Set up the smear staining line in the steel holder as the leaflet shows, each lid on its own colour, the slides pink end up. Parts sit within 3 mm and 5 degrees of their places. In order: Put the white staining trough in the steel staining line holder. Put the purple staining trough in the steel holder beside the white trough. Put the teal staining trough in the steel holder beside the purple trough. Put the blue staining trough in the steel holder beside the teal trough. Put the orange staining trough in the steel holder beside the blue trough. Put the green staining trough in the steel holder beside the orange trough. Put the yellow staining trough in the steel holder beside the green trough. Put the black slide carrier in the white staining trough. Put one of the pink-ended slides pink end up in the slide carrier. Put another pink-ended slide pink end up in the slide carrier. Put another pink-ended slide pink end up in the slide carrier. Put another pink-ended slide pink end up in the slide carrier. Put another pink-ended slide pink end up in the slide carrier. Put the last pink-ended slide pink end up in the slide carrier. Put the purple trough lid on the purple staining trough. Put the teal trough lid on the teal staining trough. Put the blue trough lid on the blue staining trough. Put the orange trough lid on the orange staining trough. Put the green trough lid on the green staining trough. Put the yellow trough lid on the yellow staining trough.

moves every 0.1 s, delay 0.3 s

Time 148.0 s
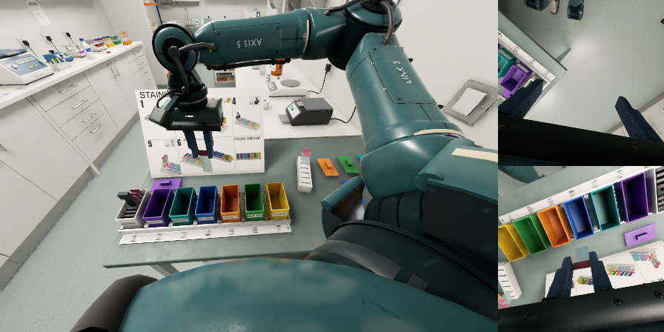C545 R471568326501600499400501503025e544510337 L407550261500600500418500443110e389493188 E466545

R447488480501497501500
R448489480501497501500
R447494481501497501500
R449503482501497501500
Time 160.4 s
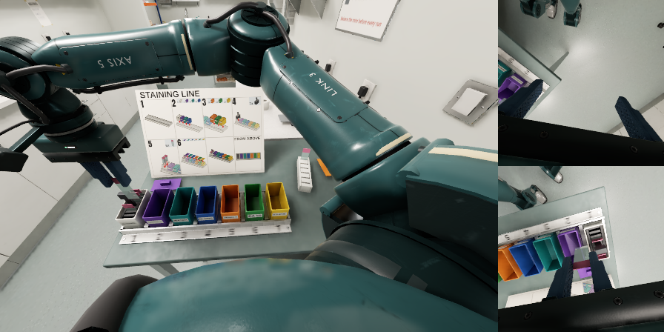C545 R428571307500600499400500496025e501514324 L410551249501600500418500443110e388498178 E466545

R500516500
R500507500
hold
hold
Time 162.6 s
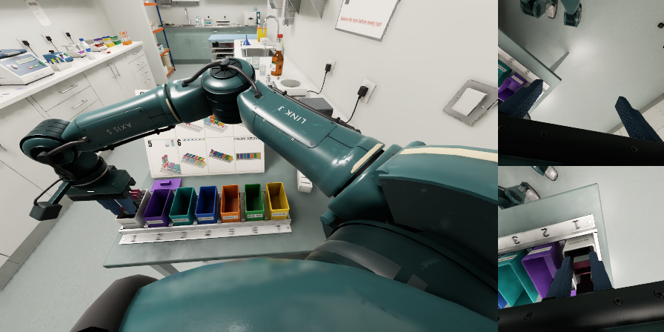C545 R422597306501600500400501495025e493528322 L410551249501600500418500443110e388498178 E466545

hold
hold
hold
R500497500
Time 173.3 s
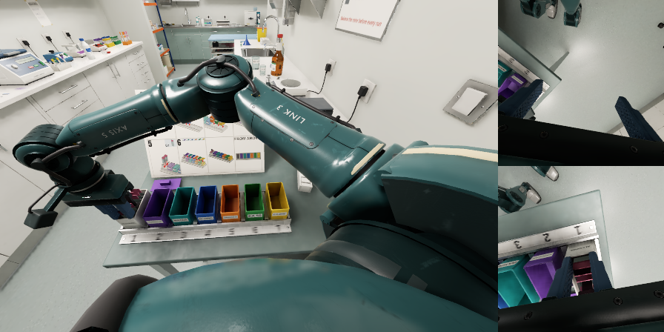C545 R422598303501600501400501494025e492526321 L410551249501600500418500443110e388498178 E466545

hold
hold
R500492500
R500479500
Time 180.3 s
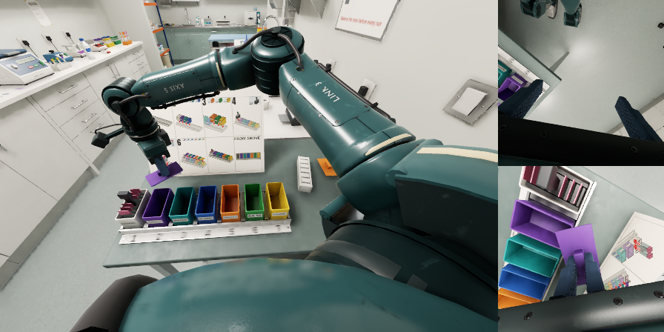C545 R440589333500600500431500572013e513519333 L410551249501600500418500443110e388498178 E466545

R500498486500481500500
R499498486500481500500
R497497485500481500500
R496498485500481500500
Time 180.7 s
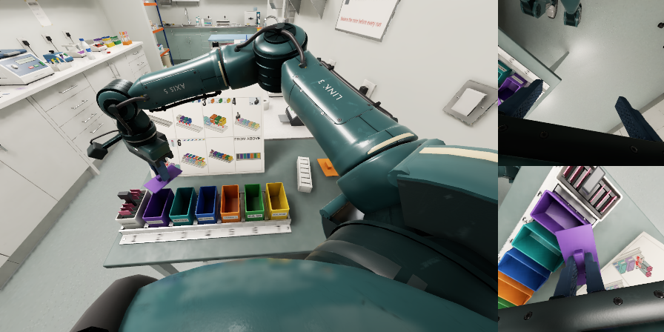C545 R441589327500600500413500550013e514518333 L410551250501600500418500443110e388498178 E466545

R496499485500481500500
R496500485500482500500
R496501487500484500500
R497503489500486500500
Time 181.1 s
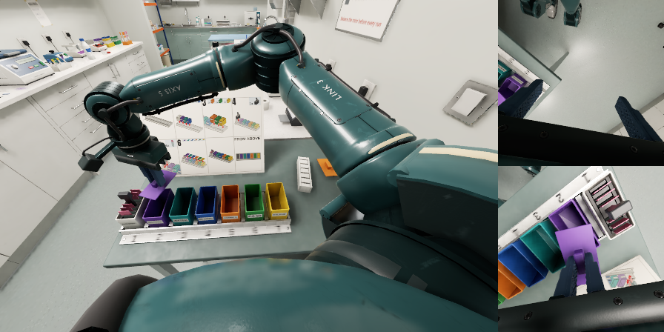C545 R440588321500600500403500524013e512518333 L410551249501600500418500443110e388498178 E466545

R498506491500489500500
R498509494500493500500
R499509497500496500500
hold
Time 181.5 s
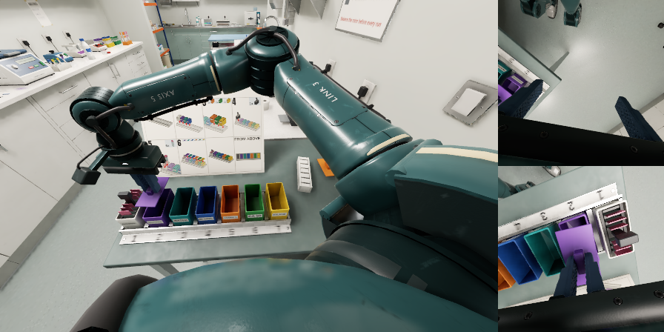C545 R439588316500600500400500501013e510519332 L410551249501600500418500443110e388498178 E466545

hold
hold
hold
hold
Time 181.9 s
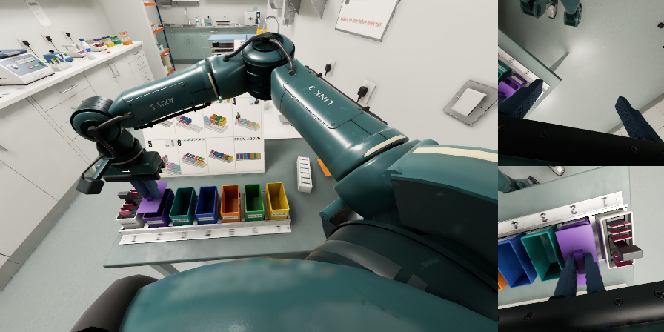C545 R438591314500600500400500494013e509521332 L410551249501600500418500443110e388498178 E466545

R500505501
R500509501500499499500
R500512500
R500511500
R500510500
R500509500
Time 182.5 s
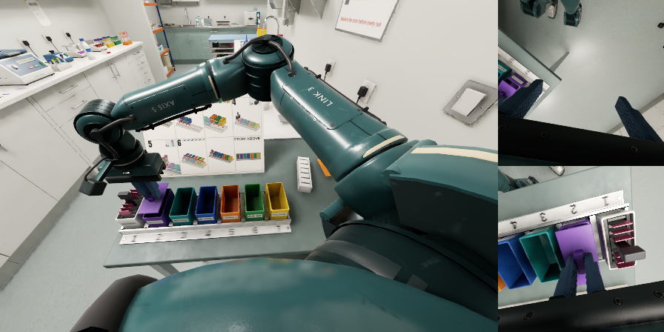C545 R438593315501600500400501493013e508522332 L410551249501600500418500443110e388498178 E466545

hold
hold
hold
R500501500500500500519
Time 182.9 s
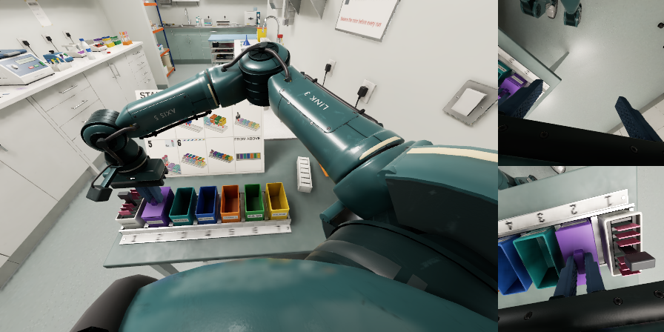C545 R438597315501600500400501493013e508524332 L410551249501600500418500443110e388498178 E466545

hold
hold
hold
hold
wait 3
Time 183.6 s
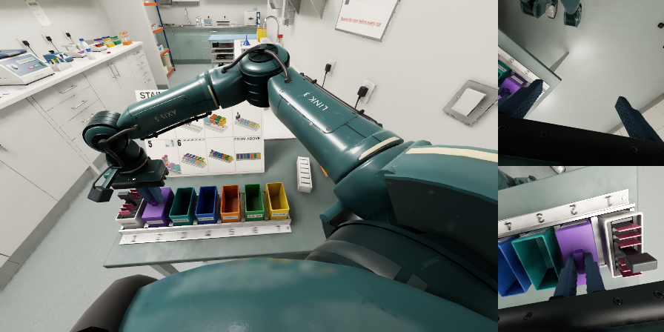C545 R438598315501600499400501493013e508525332 L410551249501600500418500443110e388498178 E466545

hold
hold
R500492500
R500478500
R508468502500504500500e511479500
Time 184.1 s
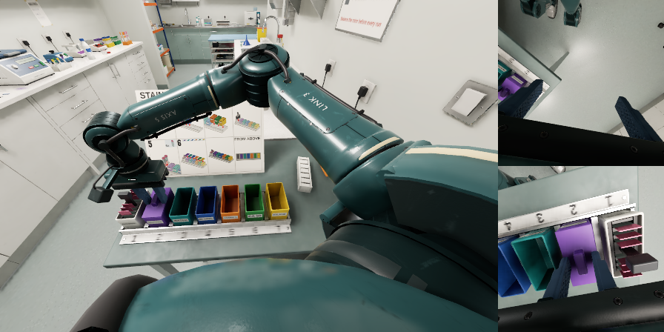C545 R438598315501600500400501493032e508525332 L410551249501600500418500443110e388498178 E466545

R521468506499510500500
R533476510499516499500
R539489512498518499500
R541499513498519499500
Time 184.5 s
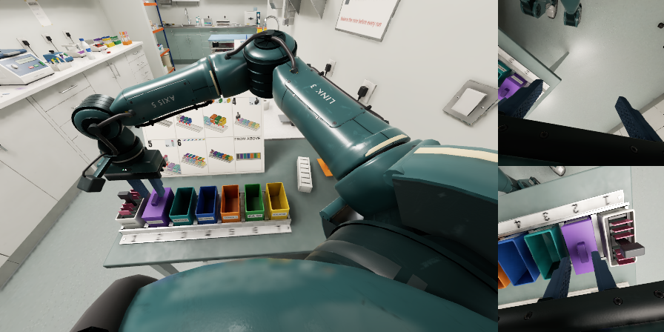C545 R440589315501600500400501497032e510520332 L410551249501600500418500443110e388498178 E466545

R542502513498519499500
R541503512498519498500
R541504512498519498500e540498505
R541504513498520498500
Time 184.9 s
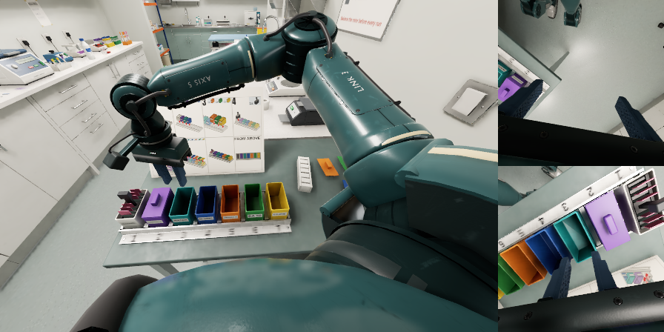C545 R456584320501600497403502522032e525515336 L410551249501600500418501443110e388498178 E466545

R541503513498519498500
R541503513498519498500
R541504512499519498500
R541504512499519498500
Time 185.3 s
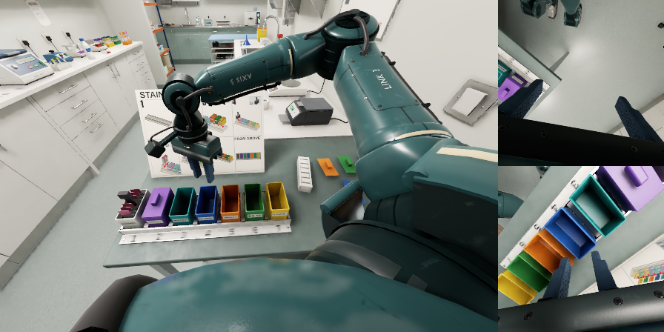C545 R473586325502600494413505549032e542515339 L410551249501600500418501443110e388498178 E466545

R541503512498519498500e541505492
R541503513498519498500
R541503513499519497500
R542504513499519497500
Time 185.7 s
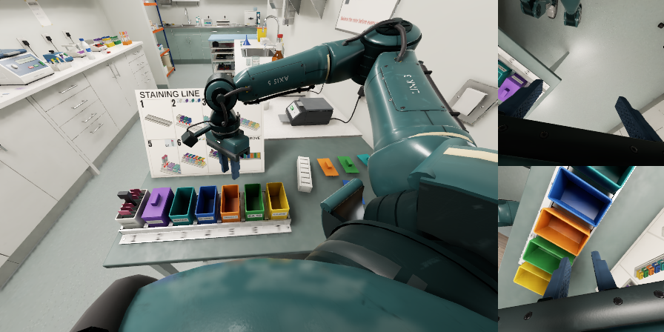C545 R491587330502600491429508570032e560517338 L410551249501600500418501443110e388498178 E466545

R541504513499519497500
R541504512498519497500
R542503512498519497500
R542503513499519497500
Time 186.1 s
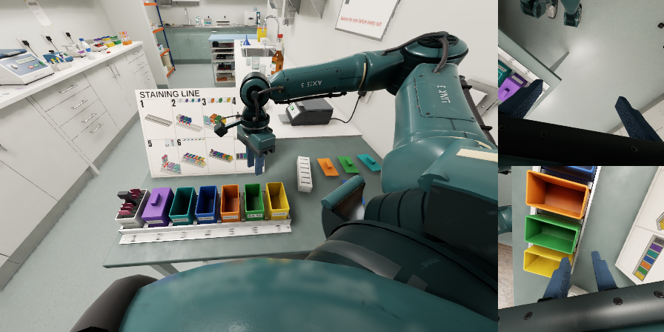C545 R508589335502599489451511587032e578521333 L410551249501600500418501443110e388498178 E466545

R541503513499519496500
R541504512499519496500
R541504512499519496500
R541503513499519496500
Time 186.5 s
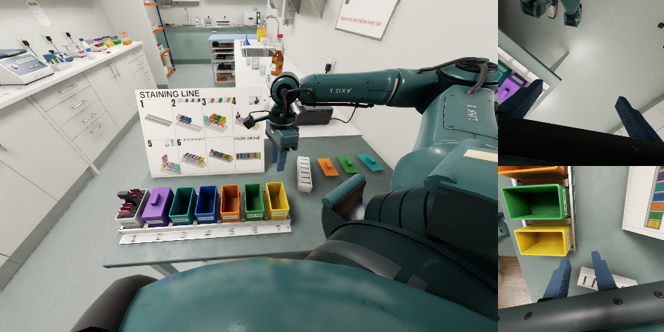C545 R525590340503599486477514596032e593529325 L410551249501600500418500443110e388498178 E466545

R541503513499519496500
R541504512499518496500
R540504512499518496500
R541503513499519496500
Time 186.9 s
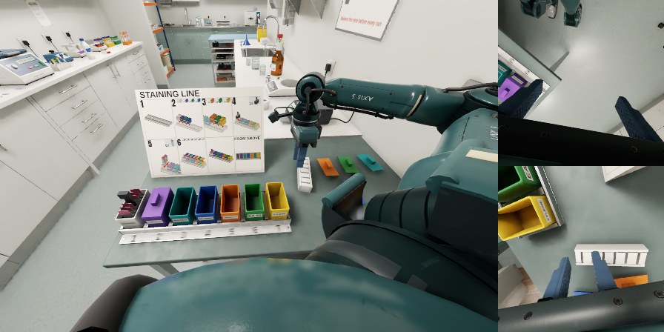C545 R542591345503598483506517598032e603536316 L410551249501600500418500443110e388498178 E466545

R542503513499519495500
R542503512499519495500
R541504512499519495500
R541504512499518496500
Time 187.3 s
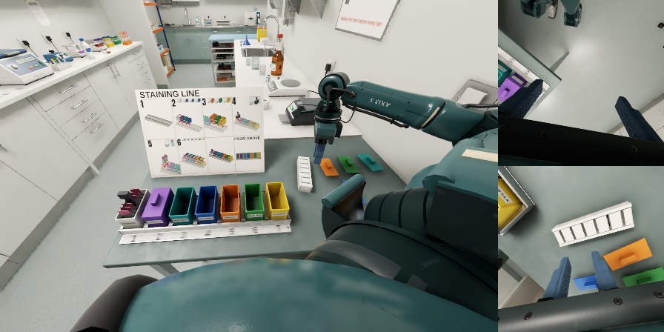C545 R559593349504598480533517593032e609542308 L410551249501600500418500443110e388498178 E466545

R541504512499518495500
R540503513499518495500
R540503513499518495500
R541503513499518495500
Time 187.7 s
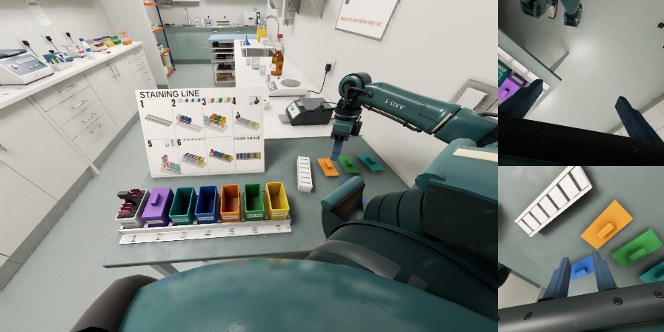C545 R577594354504597477558516580032e612545303 L410551249501600500418500443110e388498178 E466545

R542504512499519494500
R541504512500518494500
R540503513500518494500
R540503512500518494500
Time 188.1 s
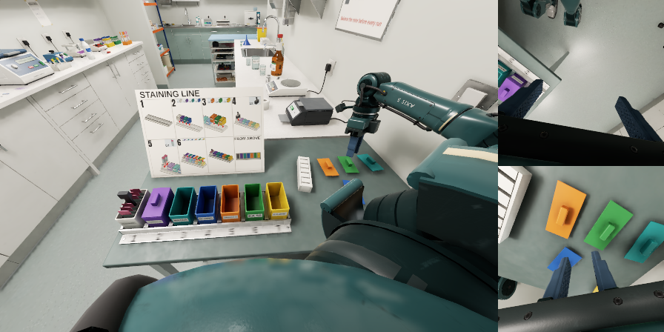C545 R594596359504596474578513561032e613545302 L410551249501600500418500443110e388498178 E466545

R539504512499518494500
R535505511499516495500
R530507510500513495500
R523509508500510496500
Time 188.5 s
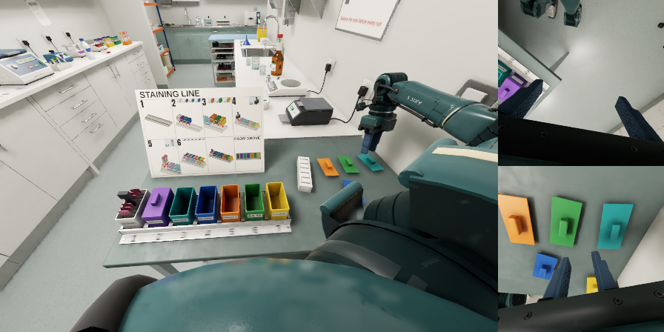C545 R611597364505596472592506538032e612543304 L410551249501600500418500443110e388498178 E466545

R517511506500507497500
R509509503500504498500
R504505501
hold
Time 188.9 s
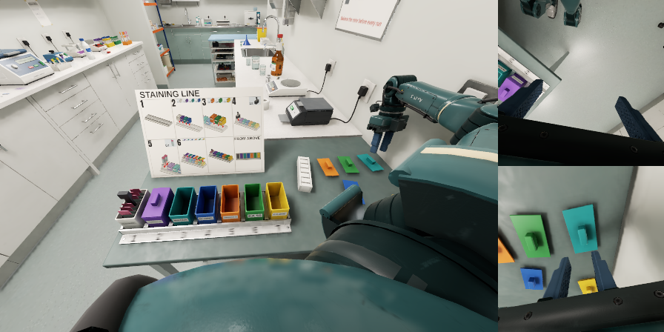C545 R622600367505595470598501521032e608541310 L410551249501600500418500443110e388498178 E466545

hold
hold
R499508501
R498516501
R498520501
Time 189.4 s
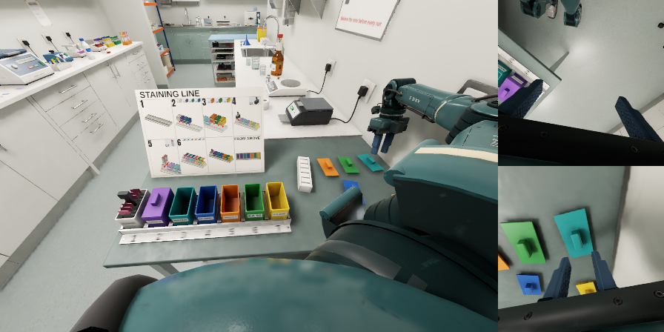C545 R624602368506595470598500519032e607540312 L410551249501600500418500443110e388498178 E466545

R498521501
R499519501
R500515500
R500508500
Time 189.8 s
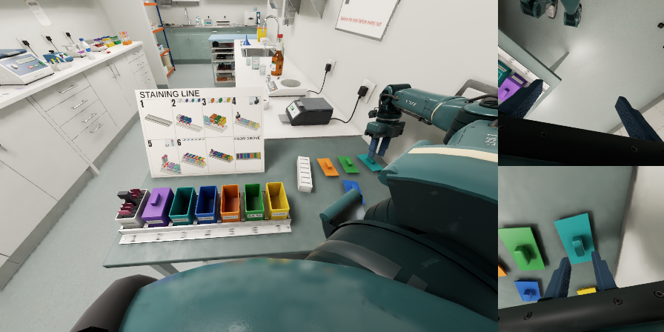C545 R624607368506595470598500519032e606540313 L410551249501600500418500443110e388498178 E466545

hold
hold
hold
R500500500500500500477
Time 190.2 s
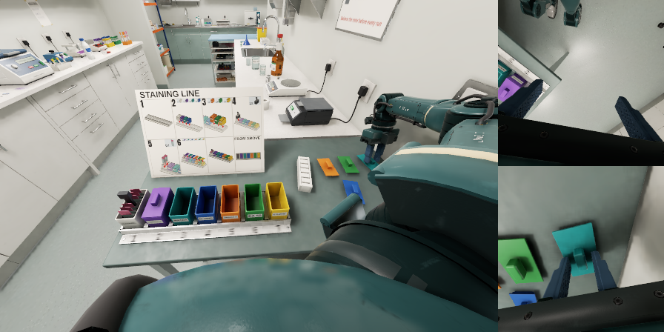C545 R623614368506595470598500519032e604541315 L410551249501600500418500443110e388498178 E466545

hold
hold
hold
hold
hold
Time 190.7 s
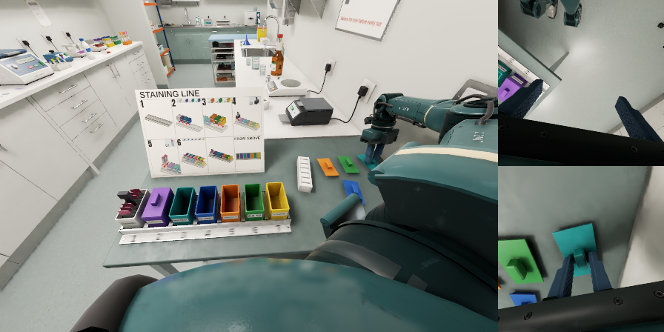C545 R623613368506595470598500519020e604541315 L410551249501600500418500443110e388498178 E466545

R497493500500498501500
R492482499500496501500
R481477497501491503500
R470481494502486505500
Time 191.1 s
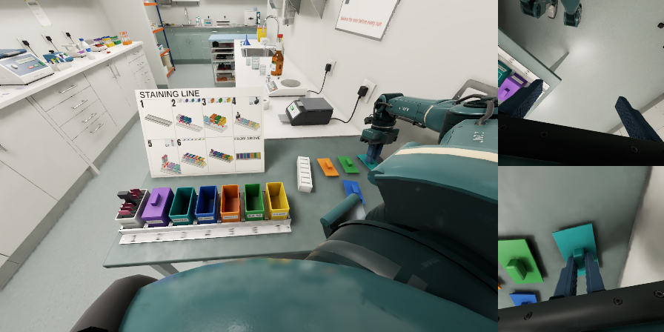C545 R623613368506595470598500519013e604541315 L410551249501600500418500443110e388498178 E466545

R463488492503483506500
R460492492503481506500
R459494493502481505500
R459495493502481505500e503505492
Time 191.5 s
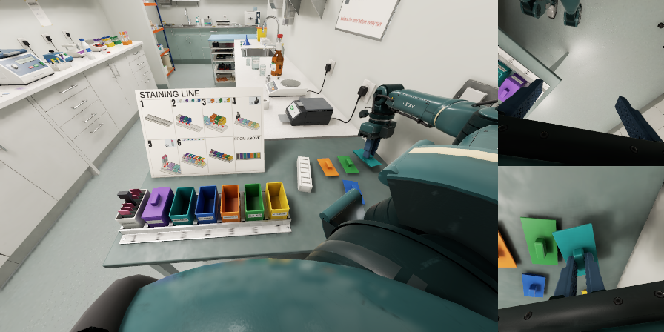C545 R614605367506596473594504534013e609541309 L410551249501600500418500443110e388498178 E466545

R459496493503481506500e503506494
R460496493503481506500
R459496493503481505500
R460496493502481504500
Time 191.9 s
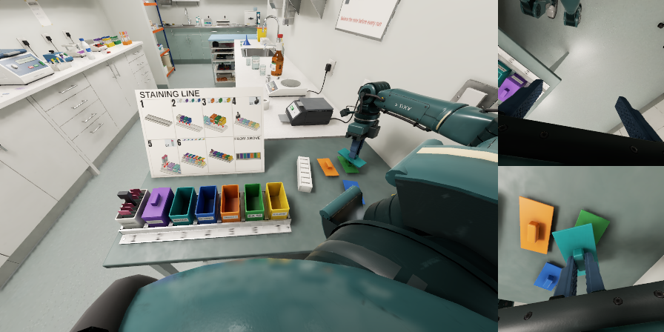C545 R597603364506598479581508558013e612543304 L410551249501600500418500443110e388498178 E466545

R460495493503481504500
R460495493503480504500
R460495492503480503500
R460496492503481503500
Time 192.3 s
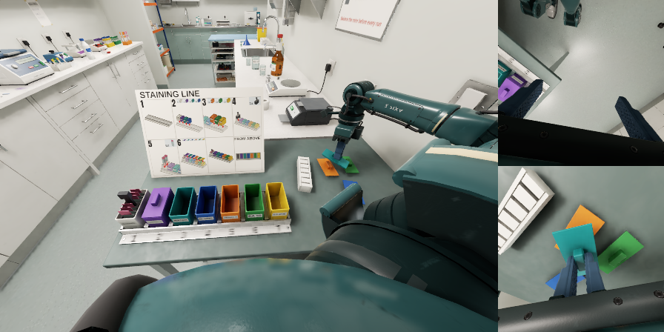C545 R581602361504599484561510579013e612543304 L410551249501600500418500443110e388498178 E466545

R459496492503481503500
R461495491503481503500
R461495491503480502500
R461495490503480502500
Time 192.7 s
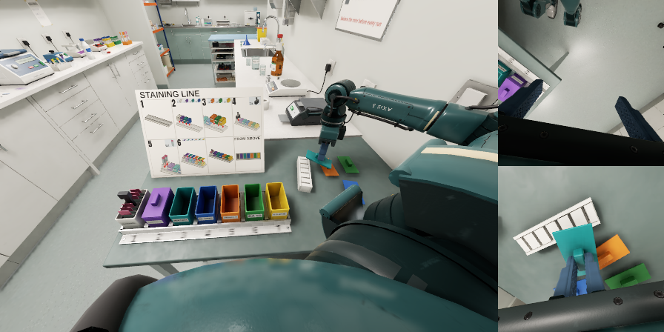C545 R564600358504599490536508593013e610542307 L410551249501600500418500443110e388498178 E466545

R461495490503481502500
R461495489504481502500
R461495488504480501500
R462495487504480501500e483489518 Le500500500
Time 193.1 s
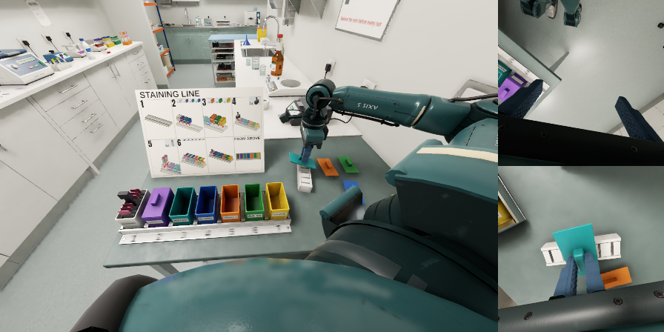C545 R548598355503600496508504600013e606540312 L410551249501600500418500443110e388498178 E466545

R462495487503480501500
R463495487504481500500
R463496485503481500500
R463495485504480500500
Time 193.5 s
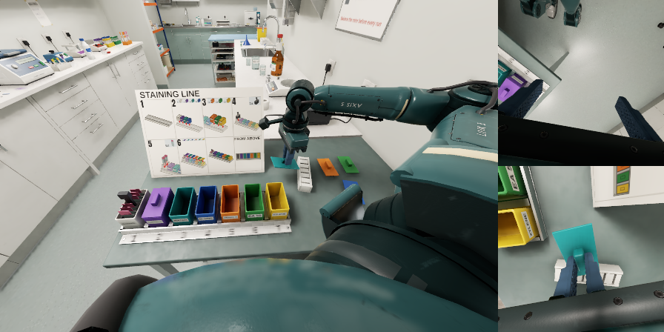C545 R531596350502600502479498598013e600536319 L410551249501600500418500443110e388498178 E466545

R463495484504480499500
R463496484504481499500e466487519
R463495483503481499500e466485517
R463495483504480499500
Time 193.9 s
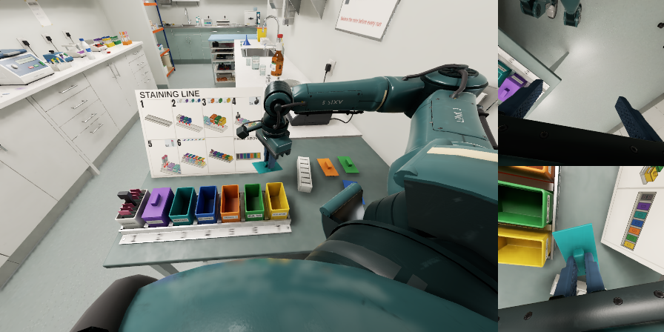C545 R516594344501600508452494588013e590532328 L410551249501600500418500443110e388498178 E466545

R464495482504480498500
R464495482504481498500
R464495482504481498500
R464496482504481497500
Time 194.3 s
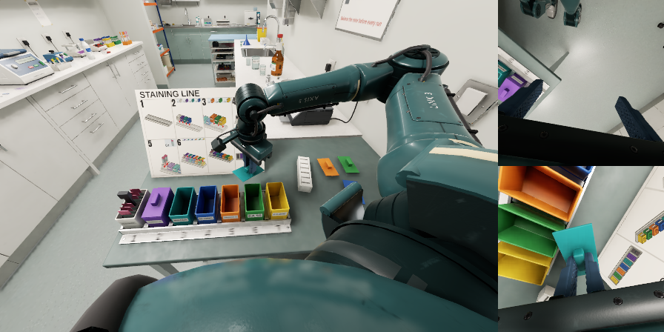C545 R500592337500599514430490570013e576526335 L410551249501600500418500443110e388498178 E466545

R464495482504481497500e455488505
R464495482504480497500e456488502
R464495483504480497500e456490499
R464495482504481496500e456492497
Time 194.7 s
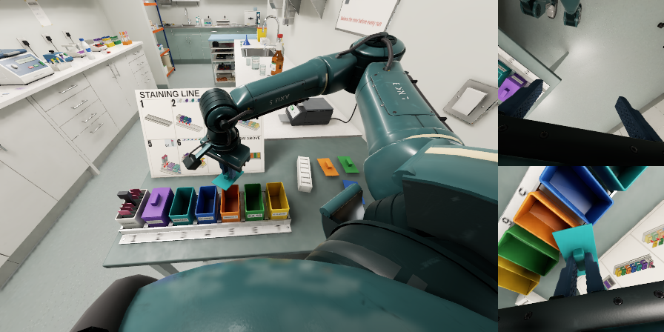C545 R485590330500598519413491548013e558522340 L410551249501600500418500443110e388498178 E466545

R464495483504482496500e458493495
R465496483504482496500e458494492
R468498484504483496500
R472500486504485497500
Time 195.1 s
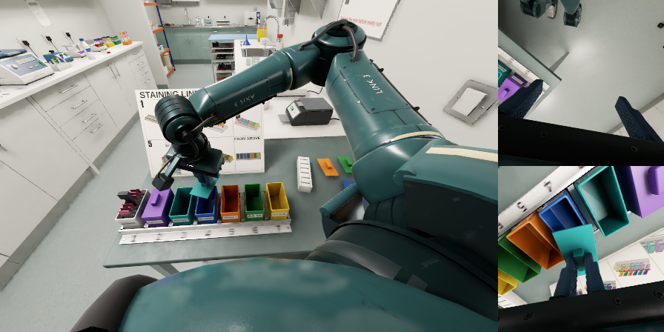C545 R470588323499597525403494521013e539518340 L410551249501600500418500443110e388498178 E466545

R479505490503489498500
R487510494501493499500
R493510496500496499500
hold
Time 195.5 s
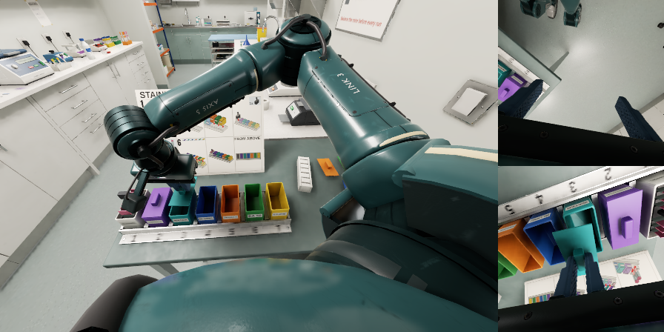C545 R457587317498595530400499498013e523516336 L410551249501600500418500443110e388498178 E466545

hold
hold
hold
hold
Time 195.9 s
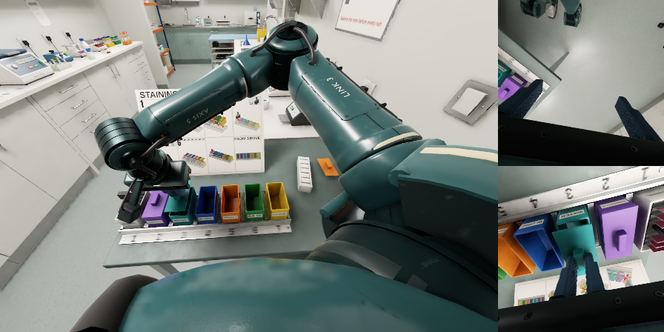C545 R455590316498595530400500493013e518518335 L410551249501600500418500443110e388498178 E466545

R501500501
hold
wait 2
R499503501
R498507501501501499500
